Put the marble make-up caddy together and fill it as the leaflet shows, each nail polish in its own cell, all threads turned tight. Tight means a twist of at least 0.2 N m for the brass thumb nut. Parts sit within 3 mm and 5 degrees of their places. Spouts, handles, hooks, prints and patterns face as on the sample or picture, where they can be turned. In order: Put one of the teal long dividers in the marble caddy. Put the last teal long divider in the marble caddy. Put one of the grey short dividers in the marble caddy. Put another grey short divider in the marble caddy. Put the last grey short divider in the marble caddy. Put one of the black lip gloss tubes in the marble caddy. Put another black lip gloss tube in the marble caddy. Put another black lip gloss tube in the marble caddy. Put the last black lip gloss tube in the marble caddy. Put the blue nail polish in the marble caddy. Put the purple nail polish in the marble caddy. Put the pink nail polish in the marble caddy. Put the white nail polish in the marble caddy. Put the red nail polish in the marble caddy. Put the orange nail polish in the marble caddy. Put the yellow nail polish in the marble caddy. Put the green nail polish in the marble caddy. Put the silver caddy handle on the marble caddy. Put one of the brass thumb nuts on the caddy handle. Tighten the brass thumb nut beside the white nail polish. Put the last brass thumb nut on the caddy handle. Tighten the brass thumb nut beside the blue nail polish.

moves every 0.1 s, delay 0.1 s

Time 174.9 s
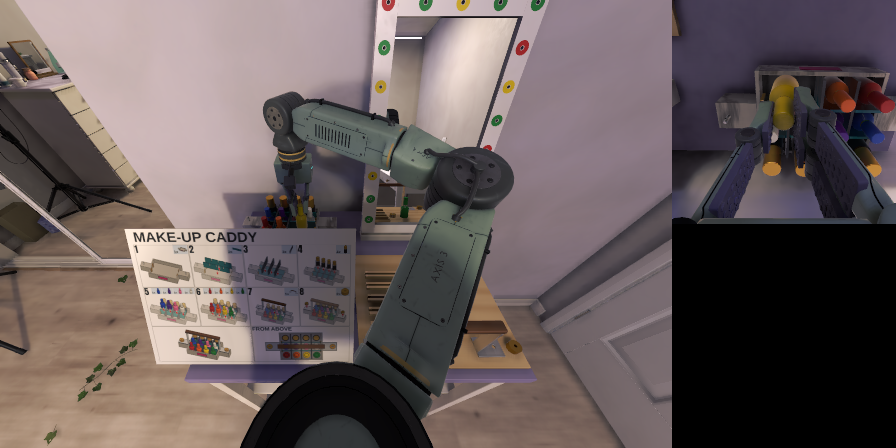C544 R472599373500600500400500499016e547547319

R487498506e489499506
hold
hold
hold
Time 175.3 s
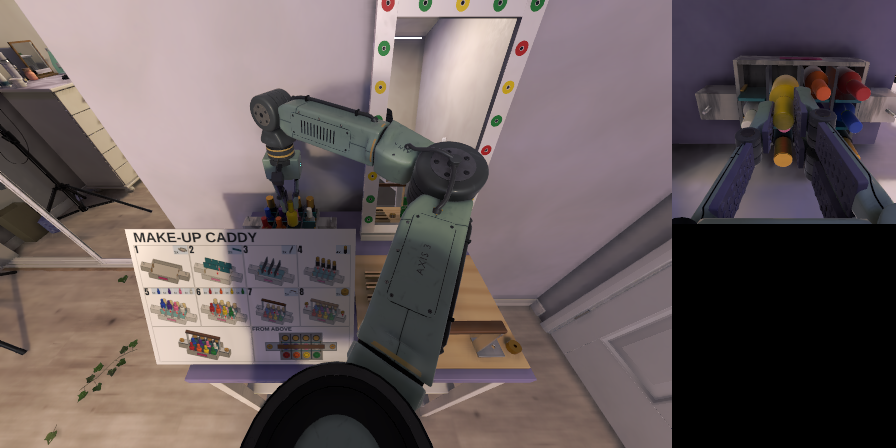C544 R467598375500600500400500499016e541547323

R500506500500500498500
R499512500500500497500
R499521500
R500526501500500499500
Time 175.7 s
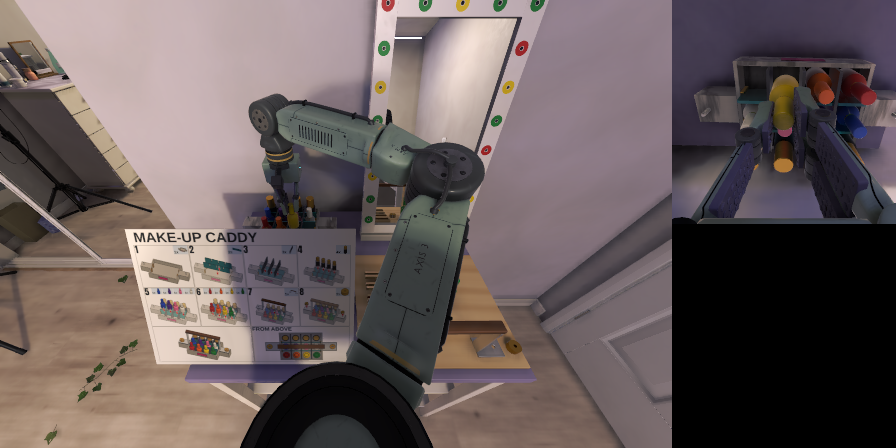C544 R467602375503600500400503499016e540548323

R501527501e503511502
R500525500e502509502
R500517499
R500512500
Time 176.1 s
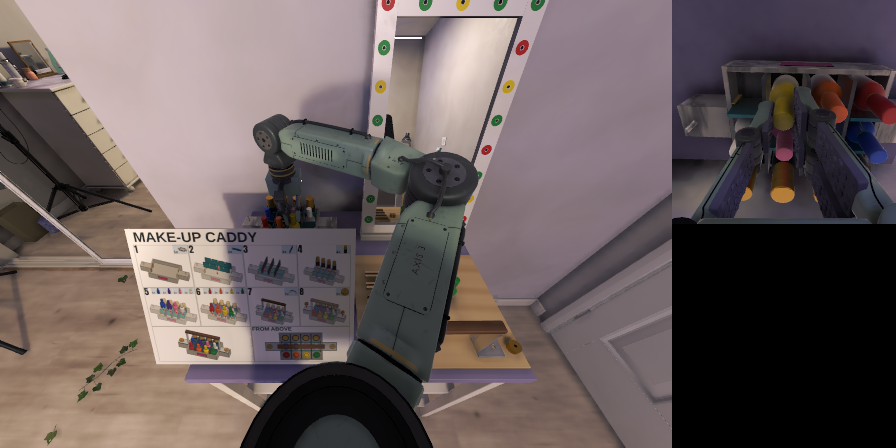C544 R467612375503600500400503499016e541552324

hold
hold
hold
R500500500500500500510
hold
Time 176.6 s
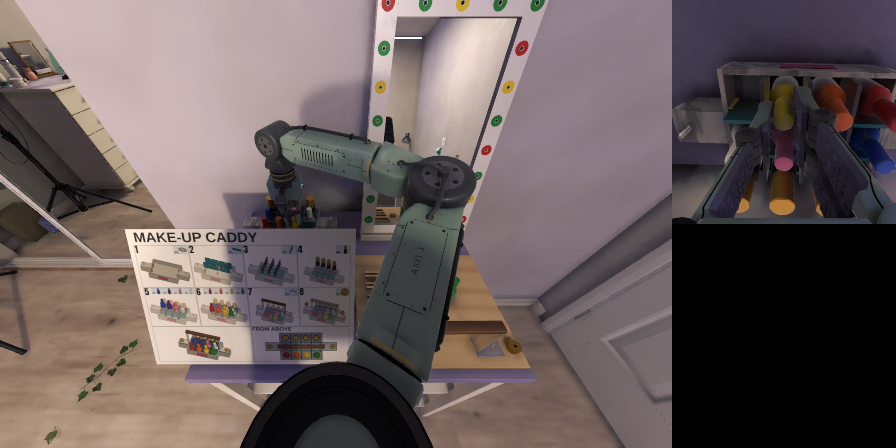C544 R467614375503600500400503499016e541554325

hold
hold
R500497500
R500491500
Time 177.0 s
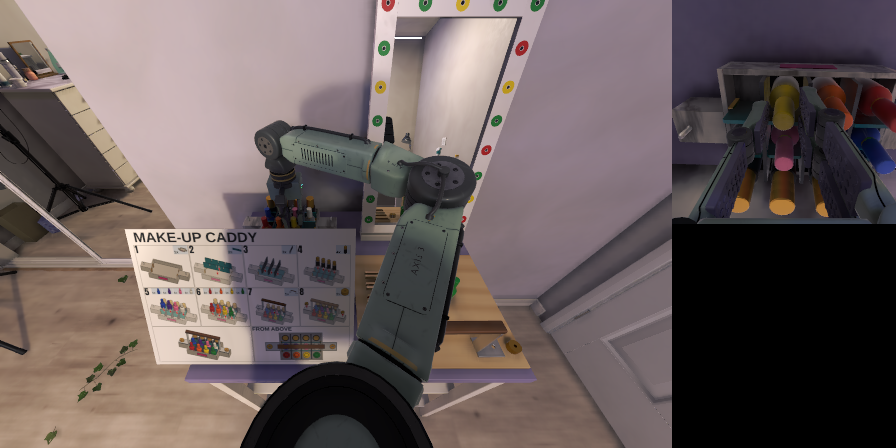C544 R467614375503600500400503499026e541554325

R502479499
R505466497e501483493
R514461493e509480487
R527463486e521481480
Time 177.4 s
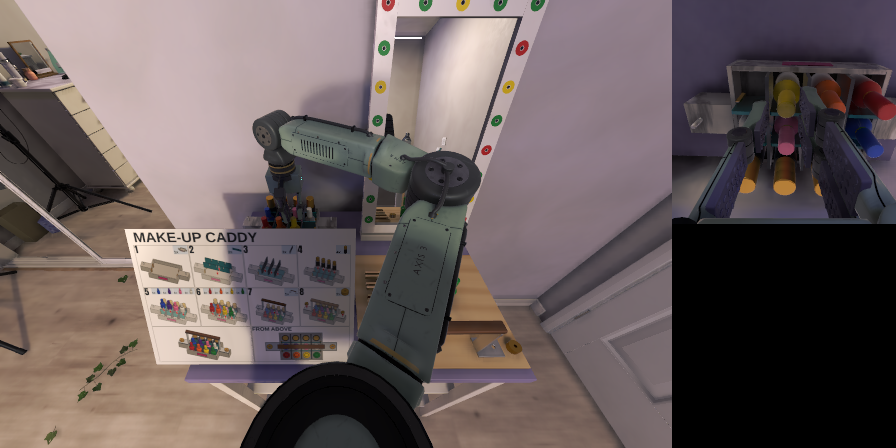C544 R468607374503600500400503499026e541550323

R540474480e533488474
R548489477e540495469
R550500475e542502466
R551506475499500501500e542505463
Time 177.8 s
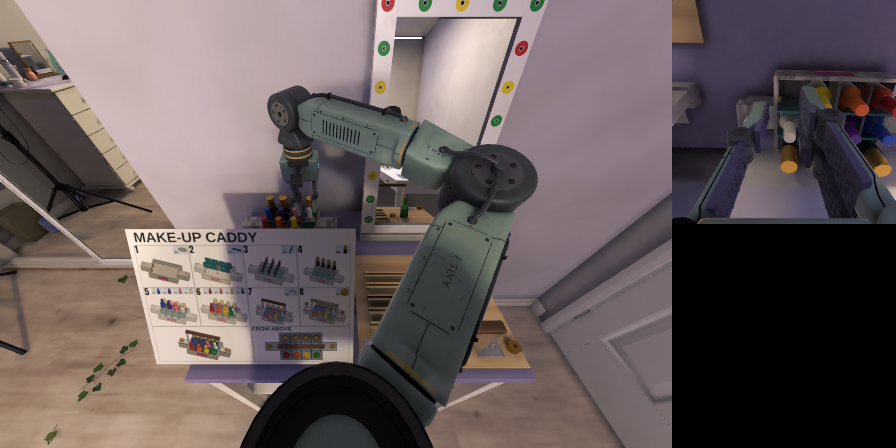C544 R482595368503600501400503499026e553545314

R550506475
R552507474
R550507474e533509458
R551507474e531509455
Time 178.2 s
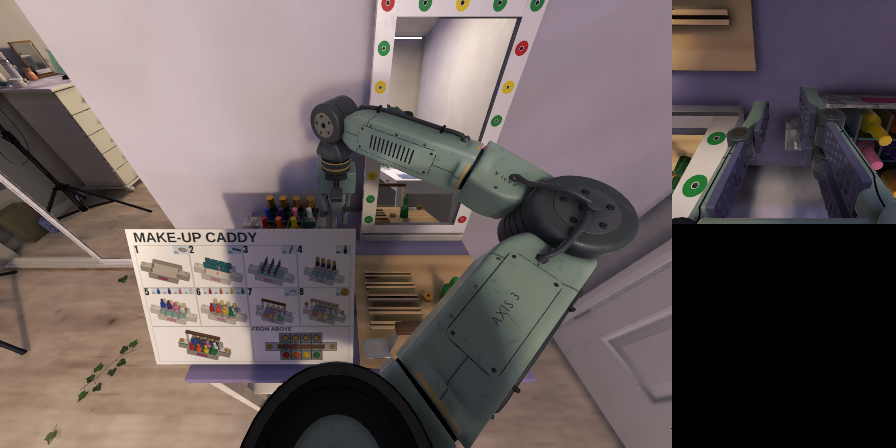C544 R503598357502600501400502499026e570548298

R550507475e527510455
R550506475e524511454
R551507475499500500500e522513452
R550506475e519514452
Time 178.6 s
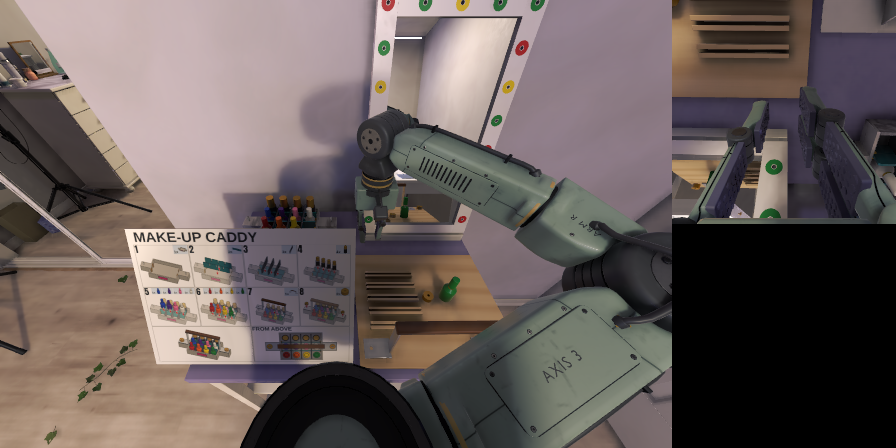C544 R524600347502600501400502499026e582552279

R551507474e516515451
R550506475500500500500e511514454
R551506475e508510452
R550506475e502497452
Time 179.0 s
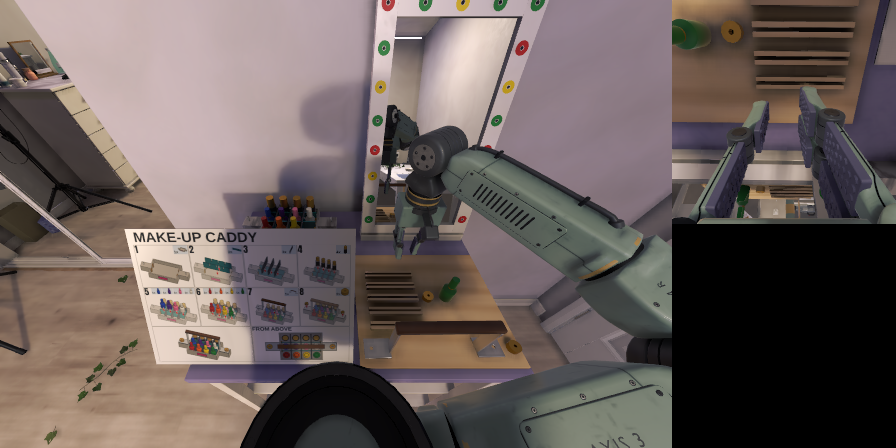C544 R545603337501600501400501499026e588558259

R549506476499500500500e499494455
R546505477e498499463
R537504482
R525503488500500500500
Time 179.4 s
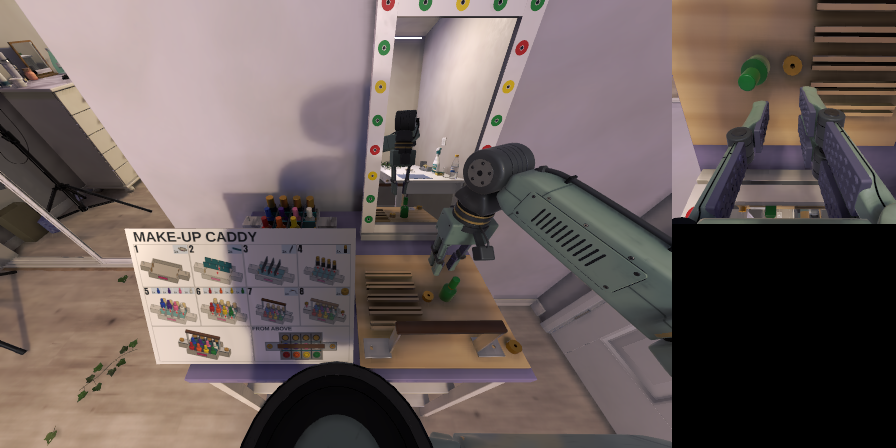C544 R565605327500600500400500499026e589558241

R513502493
hold
hold
hold
